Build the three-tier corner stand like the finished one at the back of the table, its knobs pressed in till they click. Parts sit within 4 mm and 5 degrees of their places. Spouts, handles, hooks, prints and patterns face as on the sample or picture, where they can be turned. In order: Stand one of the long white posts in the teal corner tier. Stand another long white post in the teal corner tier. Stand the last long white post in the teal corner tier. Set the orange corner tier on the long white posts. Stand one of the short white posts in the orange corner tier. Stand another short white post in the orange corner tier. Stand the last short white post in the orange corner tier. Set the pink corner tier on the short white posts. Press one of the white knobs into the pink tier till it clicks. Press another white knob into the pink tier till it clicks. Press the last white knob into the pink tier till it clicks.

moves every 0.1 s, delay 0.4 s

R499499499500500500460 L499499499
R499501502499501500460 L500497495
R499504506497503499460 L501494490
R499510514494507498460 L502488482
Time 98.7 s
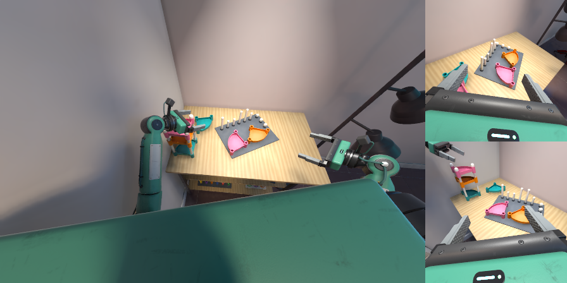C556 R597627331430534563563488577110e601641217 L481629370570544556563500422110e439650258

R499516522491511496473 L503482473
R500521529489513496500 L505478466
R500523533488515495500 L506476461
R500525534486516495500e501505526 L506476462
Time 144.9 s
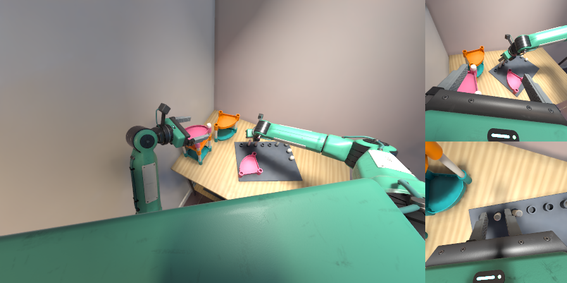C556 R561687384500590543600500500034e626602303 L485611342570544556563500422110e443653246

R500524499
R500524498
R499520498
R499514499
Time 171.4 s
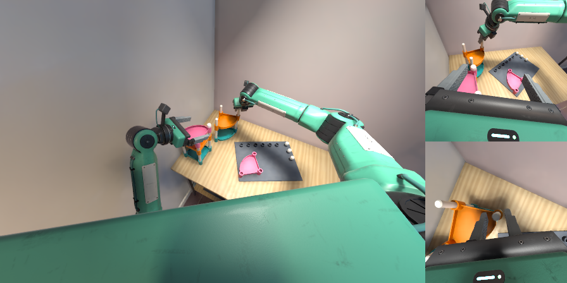C556 R540657415495591542599500512034e606594324 L485611342570544556563500422110e443653246

R511520449499526501500
R511522449499527501500
R511524449499527500500
R510524449499527500500e504517486
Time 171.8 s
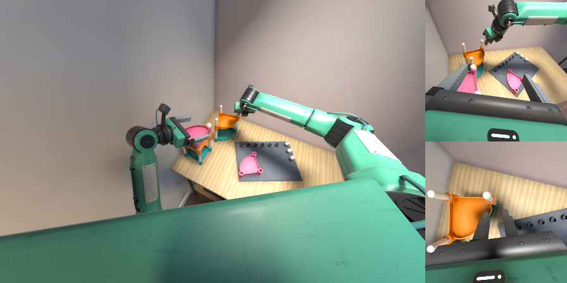C556 R543658402505591542599500489026e612595321 L485611342570544556563500422110e443653246

R510524448499527501500e504517485
R510524448500527501500e503518483
R510524448500527501500
R509524448499527501500
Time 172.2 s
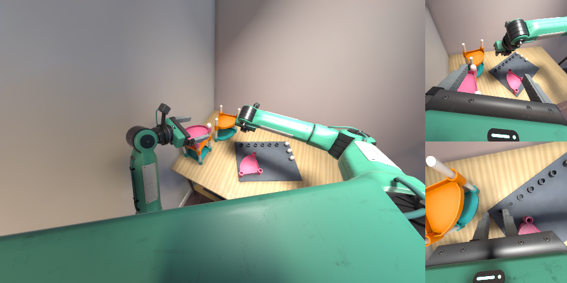C556 R548668380520591536587500451026e616602313 L485611342570544556563500422110e443653246

R509524449499527501500
R509524449500527501500
R508523452500525501500
R507520458500521500500
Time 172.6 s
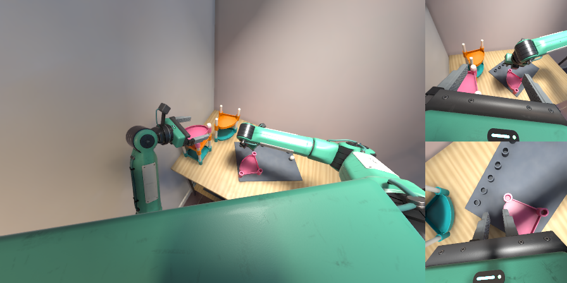C556 R553678358531592525561501421026e618610305 L485611342570544556563500422110e443653246

R505515468499515500500
R503509479500510500500
R501504489500505500500
hold
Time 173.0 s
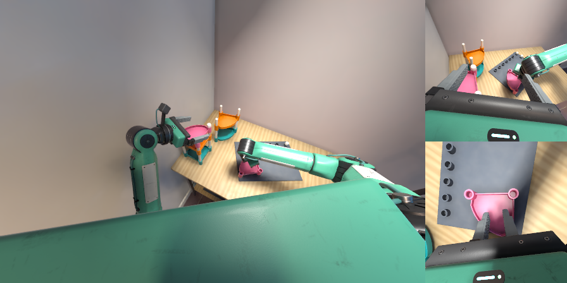C556 R557688337536592511527501404026e620618295 L485611342570544556563500422110e443653247

hold
hold
R500507499500499501500
R501517499
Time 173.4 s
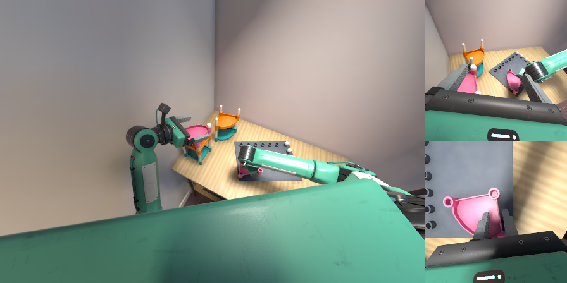C556 R558692330538592506515500401026e620621289 L485611342570544556563500422110e443653247

R501523498
R499524499
R499520499e494505501
R499514499
R499507499
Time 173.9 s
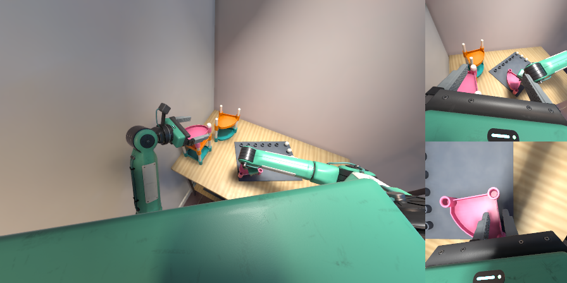C556 R558696330537593506515500401026e620622289 L485611342570544556563500422110e443653247

hold
hold
R500499499500500500474
hold
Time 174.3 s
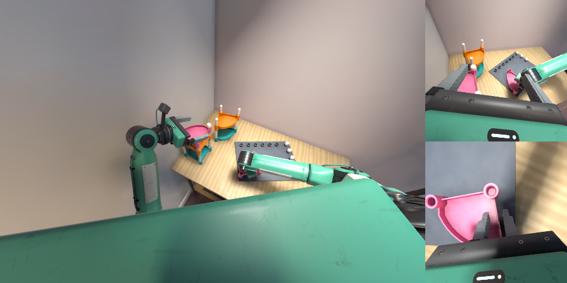C556 R558704330537593506515500401026e618624288 L485611342570544556563500422110e443653247

hold
hold
hold
hold
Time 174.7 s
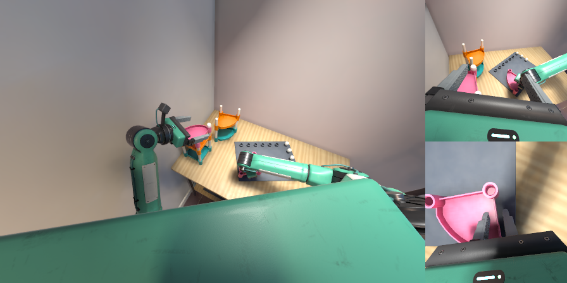C556 R558705329537593506515500401026e618624288 L485611342570544556563500422110e443653247

R499491499
R499482500500499500500
R498471502500494500500
R497462504500487500500
R495456510500479499500
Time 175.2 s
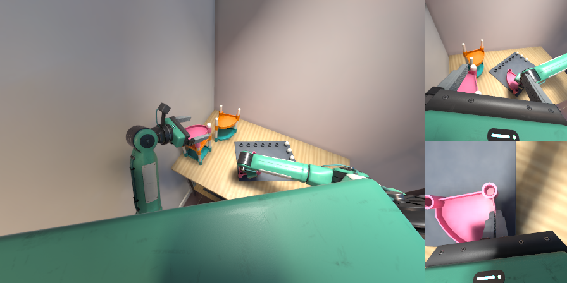C556 R558705329537593506515500401002e618624288 L485611342570544556563500422110e443653247

R494455515500473499500
R492456521500470499500
R489459525500469500500
R487462529500469500500e506474519
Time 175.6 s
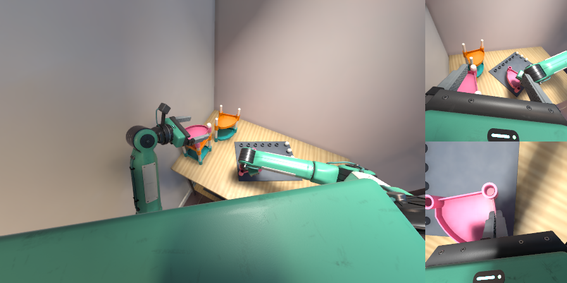C556 R558694331536593509525500403002e621620290 L485611342570544556563500422110e443653247

R486464532500469500500
R486467535500469499500
R485469536500468499500
R484471537501468500500
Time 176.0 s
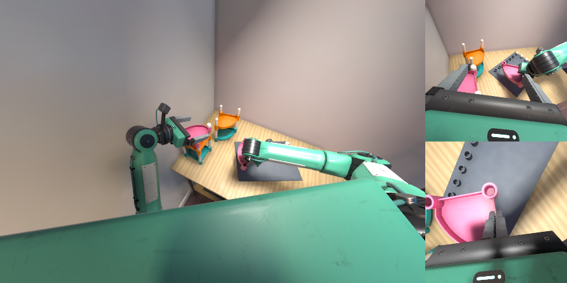C556 R555676340529593524564500423002e626610296 L485611342570544556563500422110e443653247

R484473538501468500500
R483476539500469500500
R482478540500469500500
R482479540500468500500e492484517
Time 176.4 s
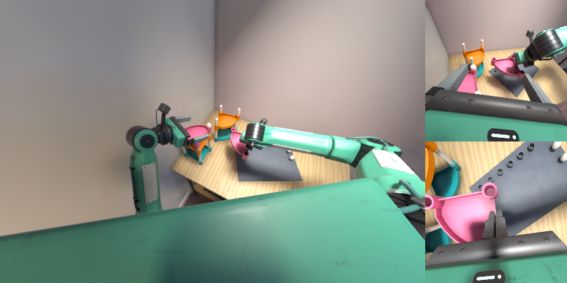C556 R549662355515593534592499460002e627600303 L485611342570544556563500422110e443653246

R483480540500468500500e490484518
R483483540501468500500e486487519
R482486540501468499500
R482488541500468499500
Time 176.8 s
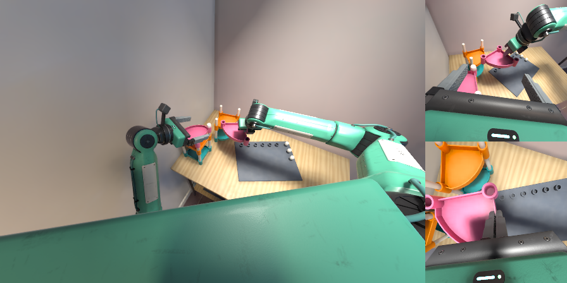C556 R543653370500593537600500500002e626593310 L485611342570544556563500422110e443653246

R482489541500468500500
R482493541501468500500
R483497541501469499500
R485502537500471499500
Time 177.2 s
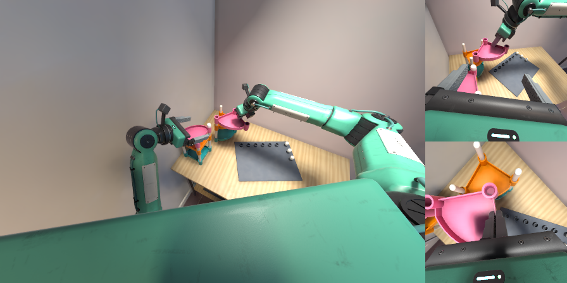C556 R535645390481593532586500552002e621587318 L485611342570544556563500422110e443653246

R487506532500475499500
R490507522501482500500
R494506512501489500500
R498503504501495499500
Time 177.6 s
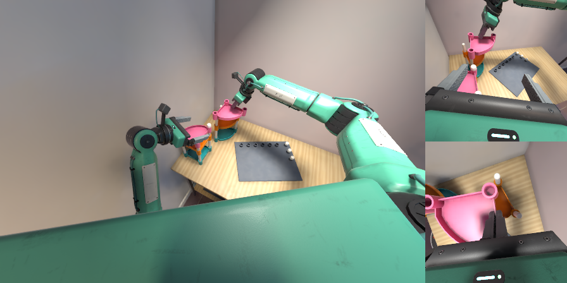C556 R527643409468593520553500585002e607585328 L485611342570544556563500422110e443653246

R500500500
hold
hold
R499502499
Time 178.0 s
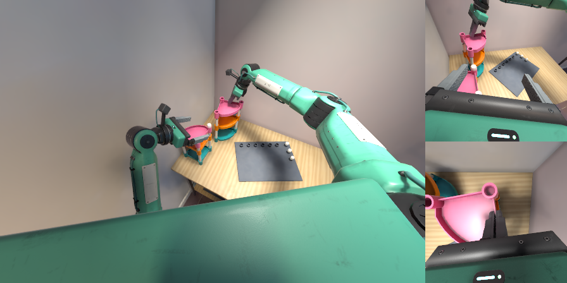C556 R523646419463592510527500596002e593585334 L485611341570544556563500422110e443653246

R499506499
R499507499
R499507499
R499507498
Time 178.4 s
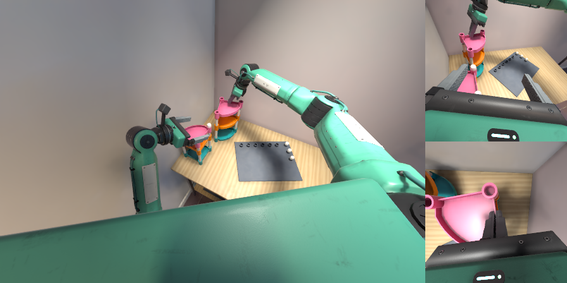C556 R523646420464593510526499597002e592585335 L485611342570544556563500422110e443653246

R500506498
R500503498
hold
hold
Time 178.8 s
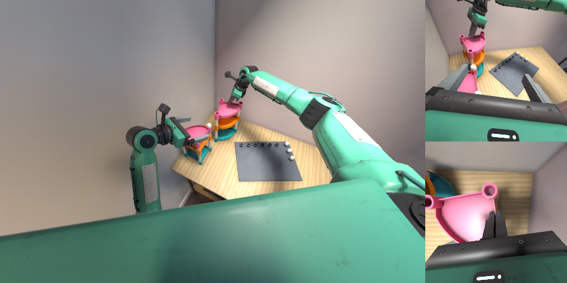C556 R523649420464593510526500597002e591586334 L485611342570544556563500422110e443653246

hold
R500505499
R500510498
R501513498
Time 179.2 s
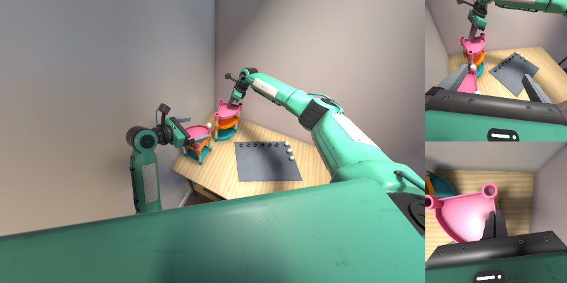C556 R523651420463592510526500597002e590587334 L485611342570544556563500422110e443653246

R501516499
R501518499
R501518498
R500514498
hold
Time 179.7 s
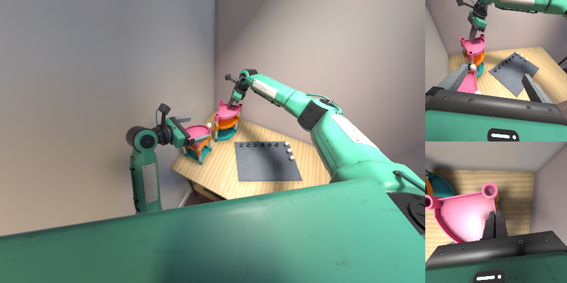C556 R523653421463592510526500597002e590588335 L485611342570544556563500422110e443653246

hold
R500507498
R500500498
R500499498
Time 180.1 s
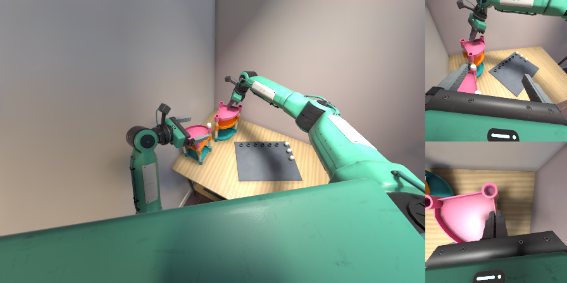C555 R523655421463592510526500597002e588589335 L485611342570544556563500422110e443653247

R500499497500500499524
hold
hold
hold
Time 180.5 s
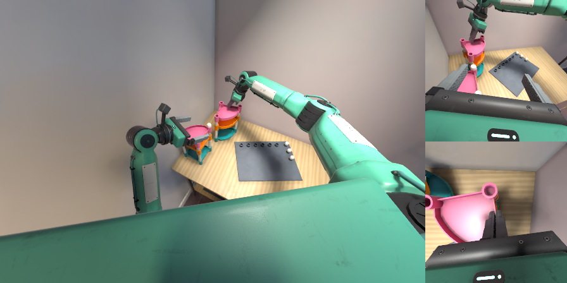C556 R523655421463592510526500597002e589589335 L485611342570544556563500422110e443653247

hold
hold
R500491499
R501482498500501500500
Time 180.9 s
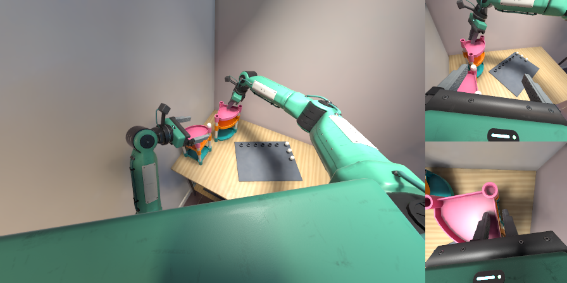C556 R523655420463592510526500597026e589589334 L485611342570544556563500422110e443653246

R506473496500504500500
R512470494501507500500
R522474491501512501500
R532483487500516501516
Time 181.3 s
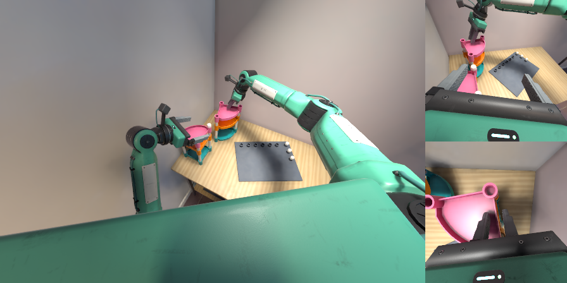C556 R523654420464593510526500597026e590588334 L485611342570544556563500422110e443653246

R539493485500518501500
R541502484500518501500
R543508484500518501500
R542510485501518501500
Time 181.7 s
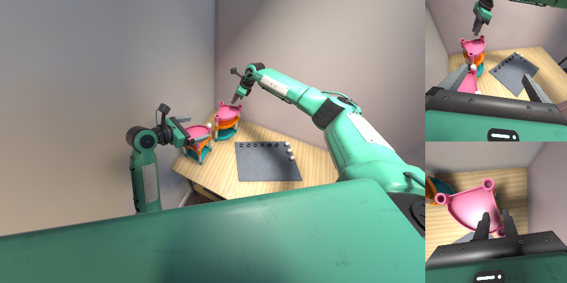C556 R531642417465592516539499592026e600584332 L485611342570544556563500422110e443653246

R541513484501519500500
R541515484500519500500
R541516485500518501500
R540517485501518501500
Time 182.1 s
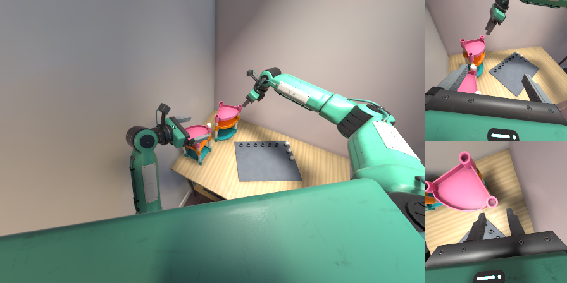C556 R549644411470592525563500578042e616584322 L485611342570544556563500422110e443653246

R540519485501519500500
R540520485501519500500
R539520485501518500500
R539521485501518500500
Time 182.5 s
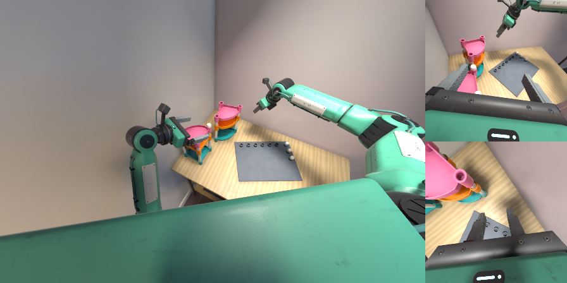C556 R567651405477592533582500557042e629584311 L485611342570544556563500422110e443653246

R538522485501518500500
R538523485501519500500
R538524486501519500500
R537525486501519500500
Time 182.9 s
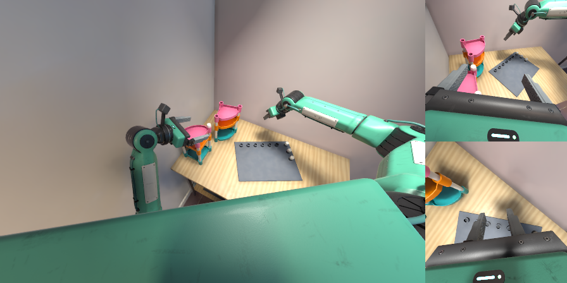C556 R584660399487591539595500532042e637584301 L485611342570544556563500422110e442653246

R536526486501519500500e504503492
R535527486501518500500
R534528487501518500500
R532529487501518500500
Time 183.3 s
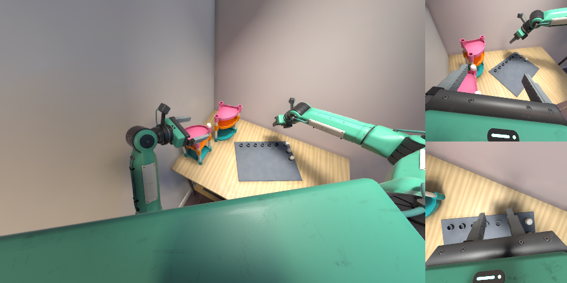C556 R601671394498591542600500504042e641585294 L485611342570544556563500422110e442653246

R529529488501517499500
R524528489501515499500
R516522492500511500500
R510514495500507500500
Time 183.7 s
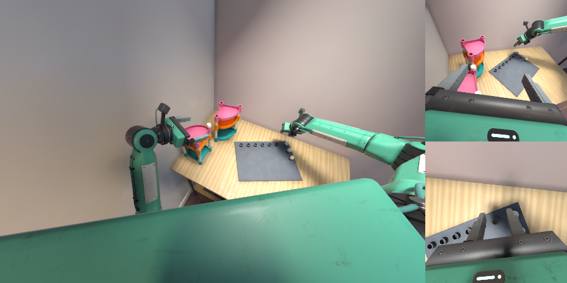C556 R617683388510590542597500477042e643587290 L485611342570544556563500422110e442653247

R504505497
R500501498
hold
hold
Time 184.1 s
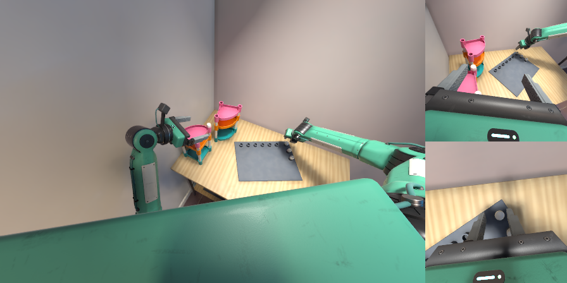C556 R626695385518590539591500458042e641592289 L485611342570544556563500422110e442653247

R499509499
R499519499
R499522499
R499517499
R499508499
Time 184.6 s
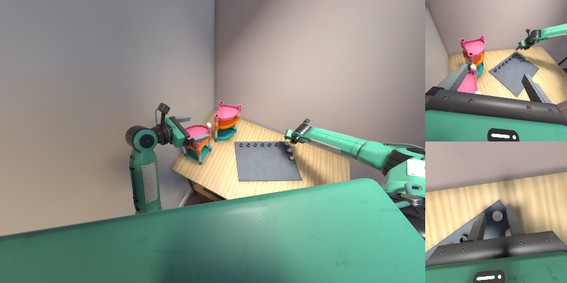C556 R627696384519590539590500457042e641593289 L485611342570544556563500422110e442653247

hold
hold
R499499498500500500460
R499499499500500500460
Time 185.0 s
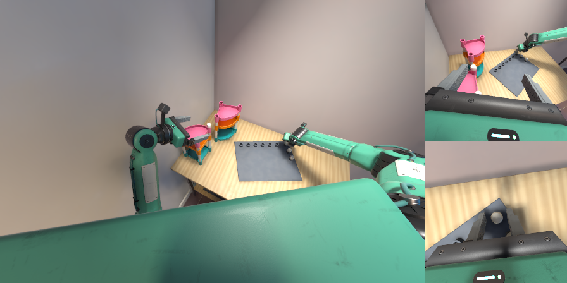C556 R627705384519590539590500457042e637599290 L485611342570545556563500422110e442653246

R499499499500500500465
hold
hold
hold
